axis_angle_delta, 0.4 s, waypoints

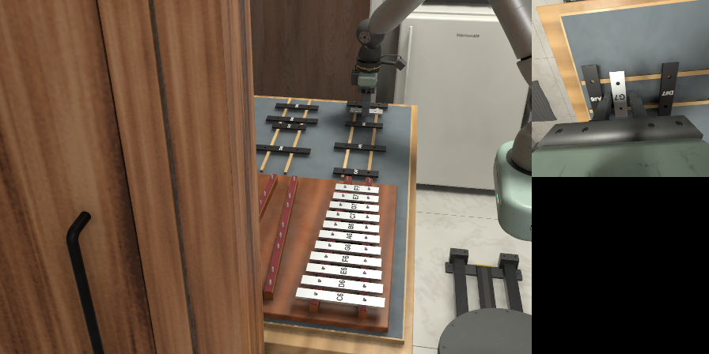R 483 -234 891, 0 0 -100, -3 100 0, 32. Base. Camera 351 1443 1714, 21 -82 -53, -97 -23 -3

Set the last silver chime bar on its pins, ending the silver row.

position: -0.1 0.0 -0.1; gripper: 2.9
base: 0.0 0.0 0.0
